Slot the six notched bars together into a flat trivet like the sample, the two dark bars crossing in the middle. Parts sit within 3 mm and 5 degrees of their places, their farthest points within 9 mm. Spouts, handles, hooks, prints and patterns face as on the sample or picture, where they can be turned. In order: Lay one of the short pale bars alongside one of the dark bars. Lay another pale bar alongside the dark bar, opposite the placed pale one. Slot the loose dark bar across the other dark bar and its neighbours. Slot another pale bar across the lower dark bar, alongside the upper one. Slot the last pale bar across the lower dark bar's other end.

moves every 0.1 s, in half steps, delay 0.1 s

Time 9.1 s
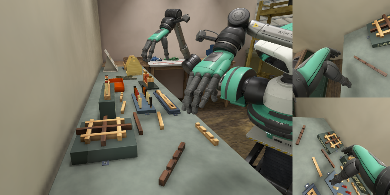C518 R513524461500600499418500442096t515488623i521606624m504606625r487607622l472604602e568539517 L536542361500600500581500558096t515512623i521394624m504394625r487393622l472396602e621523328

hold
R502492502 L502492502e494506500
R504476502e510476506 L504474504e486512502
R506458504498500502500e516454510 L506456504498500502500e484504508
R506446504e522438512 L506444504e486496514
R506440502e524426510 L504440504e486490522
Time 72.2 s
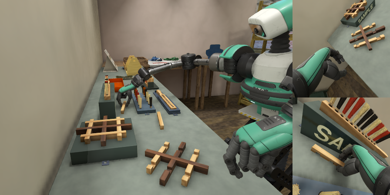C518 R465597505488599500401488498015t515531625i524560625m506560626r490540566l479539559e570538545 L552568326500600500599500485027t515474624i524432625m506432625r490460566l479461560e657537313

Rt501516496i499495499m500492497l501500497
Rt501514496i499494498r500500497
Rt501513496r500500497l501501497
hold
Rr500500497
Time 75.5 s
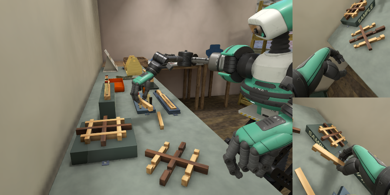C518 R494572444491599492417488446012t515534625i524561625m507560626r490542556l478542551e560534535 L552568326500600500599500485027t515474624i524432625m506432625r490460566l479461560e657537313

R545498405498470501500
R547500407499470498500e469496454
R546500407499472498500e467494447
R545498405498472501500t500513496i499495499m499491496r500501500e469496444
R545502405498474501500e469502440
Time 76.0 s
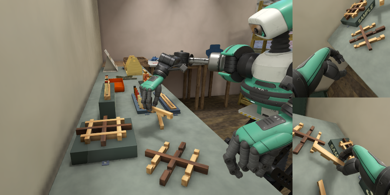C518 R505571422494599490432488427012t515534625i524561625m507560626r490542556l478542551e553533525 L552567326500600500599500485027t515474624i524432625m506432625r490460566l479461560e657537313

R545498405498476499500e472500435
R547504407499478498500e473502431
R544516410500480500500e477506430
R540532417498482501500e482514434
R528548441498488501500e491520457
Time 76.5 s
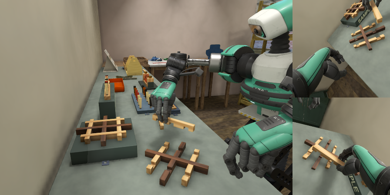C518 R518574394497599489451489414012t515534625i523561625m506559625r490543556l478542551e545534504 L552568326500600500599500485027t515474624i524432625m506432625r490460566l479461560e657537313

R515564471e496526476
R504558493
R500542500
R501522502
hold
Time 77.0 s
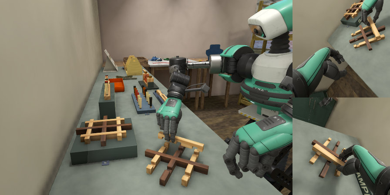C518 R521587388497599488454488412012t515534625i523561625m506559625r490543556l478542551e544539500 L552568326500600500599500485027t515474624i524432625m506432625r490460566l479461560e657537313

hold
hold
R500504500499496498500
R499508498501490496500
R499510498502488493500
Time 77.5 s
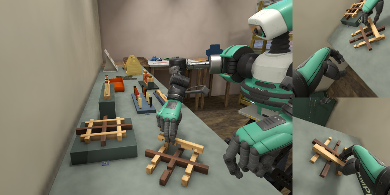C518 R521588388498599488456488411012t515534625i523561625m506559625r490543556l478542551e544540500 L552567326500600500599500485027t515474624i524432625m506432625r490460566l479461560e657537313

R502508499503490495500
R502510501501494498500
R501512502
R500514500
R500514500
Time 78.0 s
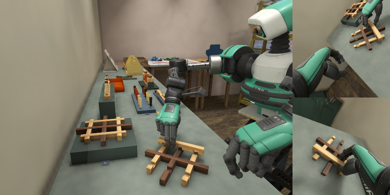C518 R522591388502599489461491408012t515534625i523561625m506559625r490543556l478542551e544541500 L552568326500600500599500485027t515474624i524432625m506432625r490460566l479461560e657537313

R500510500
hold
hold
Rt499513496i500495498m500492497
hold
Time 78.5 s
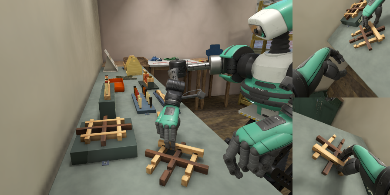C518 R521593388502599489461491408012t515534625i523561625m506559625r490543556l478542551e544542500 L552568326500600500599500485027t515474624i524432625m506432625r490460566l479461560e657537313

hold
R502502499
R502506499
R502508501
R501506502
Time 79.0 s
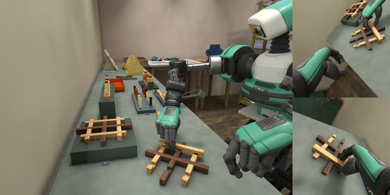C518 R522594388502599489461491408012t515534625i524561625m507559626r490543556l478542551e544543499 L552568326500600500599500485027t515474624i524432625m506432625r490460566l479461560e657537313

R500506500
R500508500
R500512500
R500514500
R500512500
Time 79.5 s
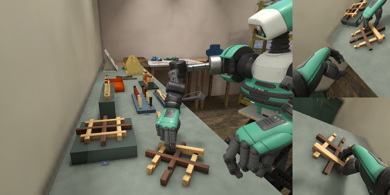C518 R522596388502599489461491409012t515534625i524561625m507559626r490543556l478542551e544544499 L552567326500600500599500485027t515474624i524432625m506432625r490460566l479461560e657537313

R500506500
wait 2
Rt500510497i499496499m499494497
Rt500503499i500499500m500498499
Rt500499500i500501500m500501500
Rt500499500i500501500m500501500
Rt500498500i500502500m500502500
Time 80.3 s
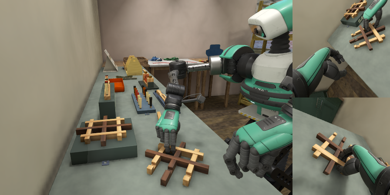C518 R522597388502599489461491408014t515532625i524562625m507561626r490543556l478542551e544544499 L552568326500600500599500485027t515474624i524432625m506432625r490460566l479461560e657537313

Rt500498500i500503500m500502500
Rt500494500i500506500m500507500r500499501l500499501
Rt500493500i500506500m500507500r500500503
Ri500504500r500499504l501498505
Rr500497505l501499504
